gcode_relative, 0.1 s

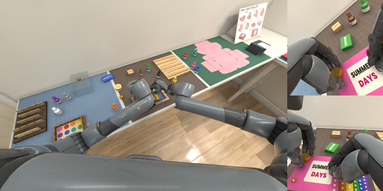R 522 -12 86, -11 61 -78, 94 32 12, 0, tips 16 41 123, 24 52 124, 6 50 123, -13 41 61. L 509 77 83, 3 1 -100, -87 -49 -3, 26, tips 16 -24 124, 25 -66 125, 6 -67 125, -13 -40 66. Base. Head 4 56. Camera 119 5 640, 56 4 -83, 7 -100 0

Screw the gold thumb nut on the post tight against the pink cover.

T2 G91 G1 X0.4 Y0.4 Z0.2 A-0.4 B0.0 C-4.5 S8.6
